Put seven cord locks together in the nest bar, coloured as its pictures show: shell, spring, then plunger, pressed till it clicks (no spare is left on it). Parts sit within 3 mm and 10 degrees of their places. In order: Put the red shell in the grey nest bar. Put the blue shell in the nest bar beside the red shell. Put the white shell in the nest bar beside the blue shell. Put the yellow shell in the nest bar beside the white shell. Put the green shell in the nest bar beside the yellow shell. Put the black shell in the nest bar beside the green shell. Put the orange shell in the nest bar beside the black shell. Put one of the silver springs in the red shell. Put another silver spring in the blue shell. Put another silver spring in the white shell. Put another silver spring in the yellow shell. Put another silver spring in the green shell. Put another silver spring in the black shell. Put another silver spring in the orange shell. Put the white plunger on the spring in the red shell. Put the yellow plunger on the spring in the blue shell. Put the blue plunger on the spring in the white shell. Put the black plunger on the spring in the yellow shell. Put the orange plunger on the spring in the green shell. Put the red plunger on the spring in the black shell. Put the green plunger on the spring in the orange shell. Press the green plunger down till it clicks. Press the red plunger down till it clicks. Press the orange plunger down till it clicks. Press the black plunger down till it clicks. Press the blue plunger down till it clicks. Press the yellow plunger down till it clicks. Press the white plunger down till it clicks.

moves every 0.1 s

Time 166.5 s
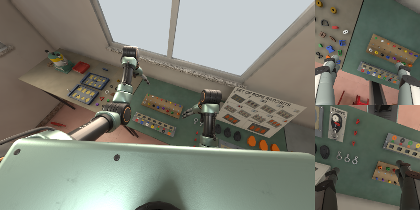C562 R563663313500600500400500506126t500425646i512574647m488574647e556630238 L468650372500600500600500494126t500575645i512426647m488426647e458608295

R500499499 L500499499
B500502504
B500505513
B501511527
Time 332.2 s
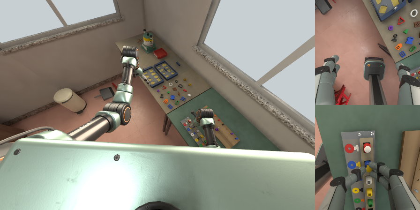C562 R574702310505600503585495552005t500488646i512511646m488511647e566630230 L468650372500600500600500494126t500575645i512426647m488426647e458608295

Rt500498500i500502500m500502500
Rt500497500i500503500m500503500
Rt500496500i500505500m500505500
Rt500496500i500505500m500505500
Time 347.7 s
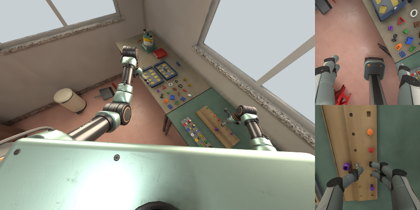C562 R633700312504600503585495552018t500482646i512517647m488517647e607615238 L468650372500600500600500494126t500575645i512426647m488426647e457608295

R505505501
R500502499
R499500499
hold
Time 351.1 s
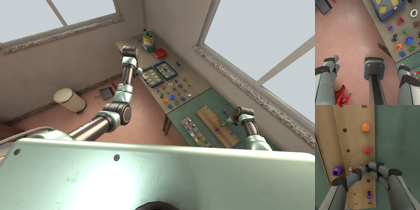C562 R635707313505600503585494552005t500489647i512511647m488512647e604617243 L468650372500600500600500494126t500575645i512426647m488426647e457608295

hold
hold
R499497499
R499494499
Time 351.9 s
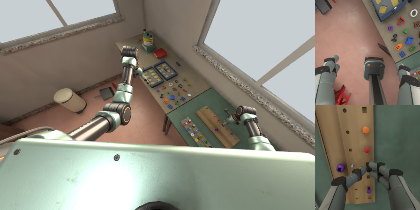C562 R634701312505600503585494552005t500489646i512511647m488512647e606616239 L468650372500600500600500494126t500575645i512426647m488426647e457608295

R471483485
R458490479
R451497475
R448499474
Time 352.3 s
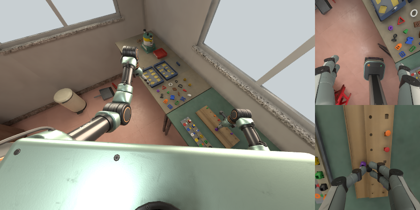C562 R618697305505600503585494552005t500489646i512511647m488512647e605617227 L468650372500600500600500494126t500575645i512426647m488426647e457608295

R449499475
R450499476
R452500476
R458500479
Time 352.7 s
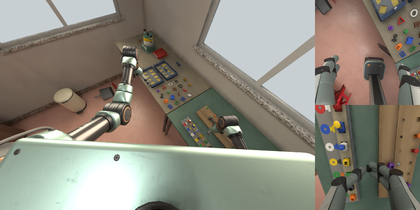C562 R598697295505600503585494552005t500489646i512511647m488512647e594621216 L468650372500600500600500494126t500575645i512426647m488426647e458608295

R465501483
R475502487
R484503492
R492503496
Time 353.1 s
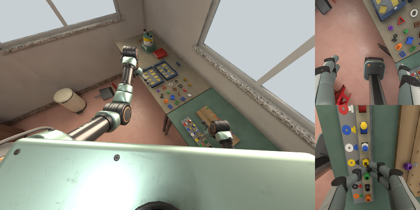C562 R587698290505600503585494552005t500489646i512511647m488512647e584623210 L468650372500600500600500494126t500575645i512426647m488426647e458608295

R497502498
hold
hold
R499499499
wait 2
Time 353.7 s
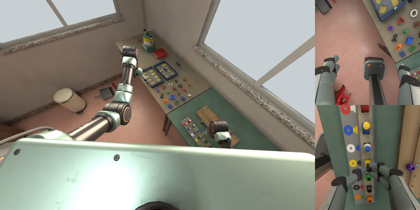C562 R586699290505600503585494552005t500489646i512511647m488512647e582624210 L468650372500600500600500494126t500575645i512426647m488426647e458608295

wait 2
R500502499
R500504499
R500506499
R500506499
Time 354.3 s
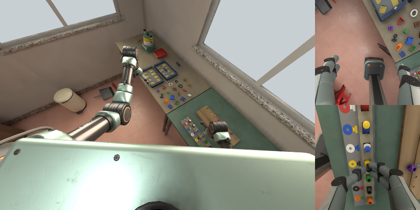C562 R586700290505600503585494552005t500489646i512511647m488512647e582624210 L468650372500600500600500494126t500575645i512426647m488426647e458608295

R500505499
hold
R499500499
R499500499
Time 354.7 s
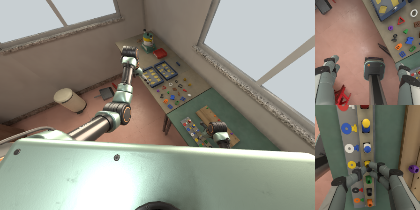C562 R586702290505600503585494552005t500489646i512511647m488512647e582624211 L468650372500600500600500494126t500575645i512426647m488426647e458608295

hold
hold
hold
Rt500501499m500499499
Rt500498499i500502499m500501499
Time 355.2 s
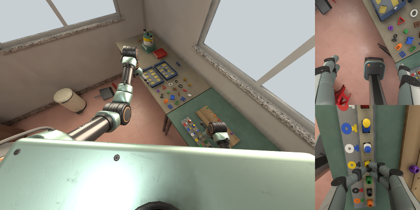C562 R586702289505600503585494552005t500489646i512511647m488512647e581624211 L468650372500600500600500494126t500575645i512426647m488426647e458608295

Rt500494500i500505500m500504500
Rt500494500i500506500
Rt500495500m500504500
hold
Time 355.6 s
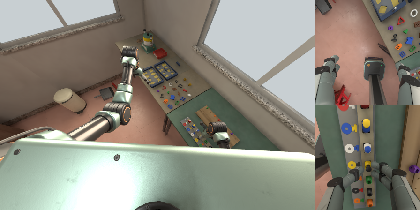C562 R586702289505600503585494552015t500483646i512516647m488516647e581624211 L468650372500600500600500494126t500575645i512426647m488426647e458608295

hold
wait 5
R500495499
R500489499
R505486505
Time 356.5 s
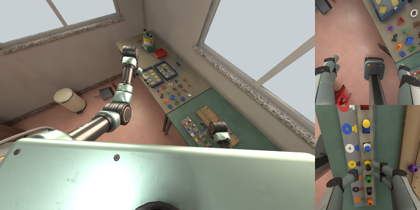C562 R586700289505600503585494552017t500482646i512517647m488517646e582624210 L468650372500600500600500494126t500575645i512426647m488426647e458608295

R513489515
R523493527
R531497536
R536499542
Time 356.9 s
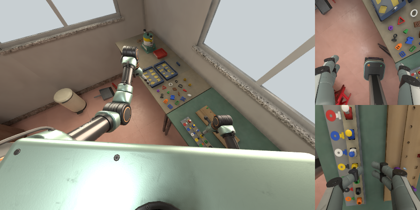C562 R595697300505600503585494552017t500482646i512517647m488517646e590624220 L468650372500600500600500494126t500575645i512426647m488426647e458608295

R537499542
R537498542
R537498542
R534499540
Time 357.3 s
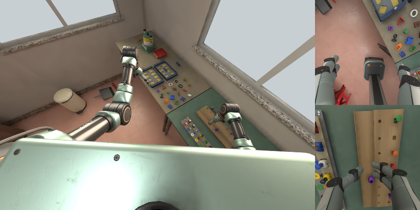C562 R609698315505600502585495552017t500482646i512517647m488517646e595622238 L468650372500600500600500494126t500575645i512426647m488426647e457608295

R531501537
R525504530
R517506520
R509507510
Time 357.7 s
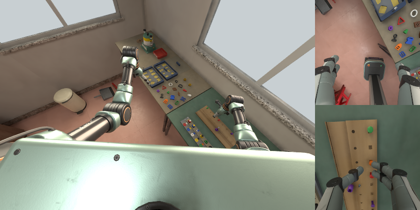C562 R622700330504600502585495552017t500482646i512517647m488517646e596619255 L468650372500600500600500494126t500575645i512426647m488426647e457608294

R503505503
R500502500
hold
hold
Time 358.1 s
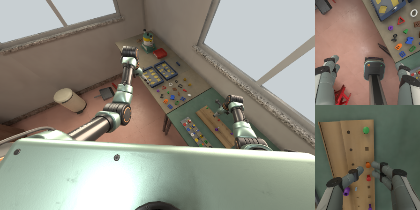C562 R623701331505600503585495552017t500482646i512517647m488517646e596618257 L468650372500600500600500494126t500575645i512426647m488426647e458608295

R499499499
hold
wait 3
R500503499
R500507500
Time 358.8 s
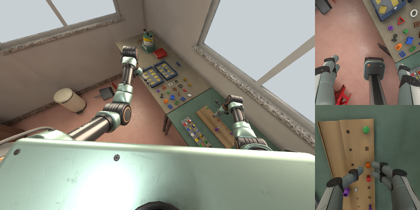C562 R623702331505600503585494552017t500482646i512517647m488517646e596618258 L468650372500600500600500494126t500575645i512426647m488426647e458608295

R499510500
R499509500
R500506499
R500503499
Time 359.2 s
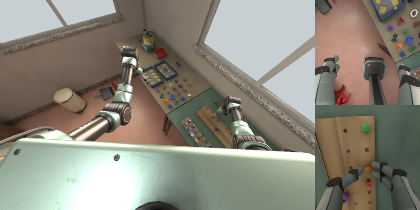C562 R623706331505600503585495552017t500482646i512517647m488517646e594618260 L468650372500600500600500494126t500575645i512426647m488426647e458608294

hold
hold
hold
Rt500505500i500495500m500495500
hold
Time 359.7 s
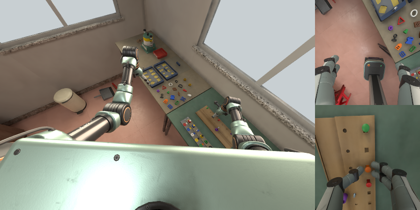C562 R623707331505600503585494552014t500484646i512515647m488515647e594618260 L468650372500600500600500494126t500575645i512426647m488426647e458608295

Rt500505500i500495500
Rt500505500i500495500m500495500
Rt500505500i500495500m500495500
Rt500501500i500495500m500499500
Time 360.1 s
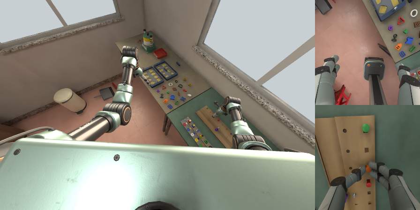C562 R623707331505600503585494552005t500488646i512511647m488512647e594618260 L468650372500600500600500494126t500575645i512426647m488426647e458608295

Rt500502499i500499499m500499499
Rt500503499i500499499m500498499
hold
hold
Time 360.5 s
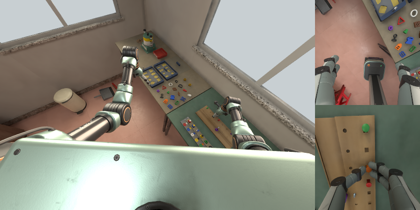C562 R623707331505600503585494552005t500489646i512510647m488512647e594618260 L468650372500600500600500494126t500575645i512426647m488426647e458608295

R499497499
R499494499
R499490499
R499486498
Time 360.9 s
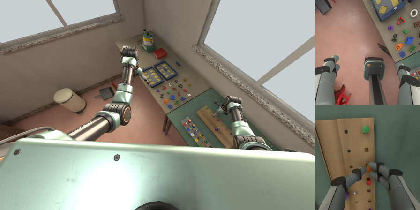C562 R623704331505600503585494552005t500489646i512510647m488512647e595618259 L468650372500600500600500494126t500575645i512426647m488426647e458608295

R497482493
R492479486500499500500
R485482474
R479490463500498500500
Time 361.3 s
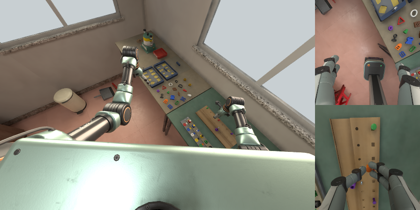C562 R620698326505600503585494553005t500489646i512510647m488512647e597620249 L468650372500600500600500494126t500575645i512426647m488426647e457608294

R474496455
R472499453500498501500
R473499454500498501500
R473500454500498500500
